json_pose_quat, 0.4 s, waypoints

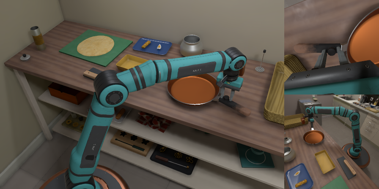R 792 -310 79, 0 1 -100, -30 95 1, 34. Camera -132 -831 1034, 45 58 -67, 75 -66 -7
{"arm": {"position": [0.792, -0.310, 0.079], "rotation": [0.001, 0.152, -0.988, -0.003], "gripper": 0.034}}

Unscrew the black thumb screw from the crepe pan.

{"arm": {"position": [0.793, -0.310, 0.079], "rotation": [0.002, -0.344, -0.939, -0.001]}}
